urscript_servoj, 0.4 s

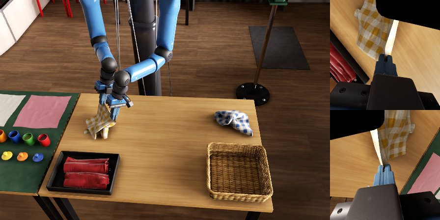R joints -33 -5 111 -21 -100 -19, 409 -97 95, 27 -25 -93, 68 -63 37, 3. L joints -24 6 99 7 -84 -108, 497 -1 94, 27 -25 -93, -69 63 -36, 4. Torso joints 730. Base. Camera 1403 510 1156, -67 -18 -72, -22 97 -3
servoj([-0.5727, -0.0890, 1.9430, -0.3675, -1.7421, -0.3359]) # right
rq_move(248) # right
servoj([-0.4242, 0.1062, 1.7209, 0.1165, -1.4728, -1.8802]) # left
rq_move(244) # left
set_torso([0.730])
set_base([0.000, 0.000, 0.0000])

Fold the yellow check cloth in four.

servoj([-0.6568, -0.1170, 1.8728, -0.3402, -1.6855, -0.2187]) # right
rq_move(250) # right
servoj([-0.4029, 0.0289, 1.7159, 0.1154, -1.4263, -1.9089]) # left
rq_move(251) # left
set_base([0.000, 0.000, -0.0001])
